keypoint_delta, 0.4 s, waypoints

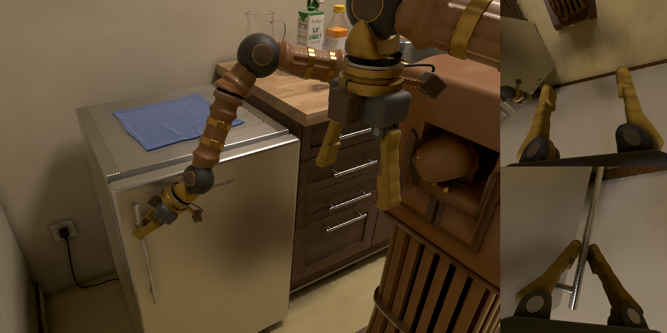R -268 601 709, -72 70 -1, 2 1 -100, 11. L 135 260 412, 0 100 0, 49 -1 -87, 100. Camera 1343, 0 51 86, 100 0 0

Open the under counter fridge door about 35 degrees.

R558499448502502459508501481 L502500498500500501500499501
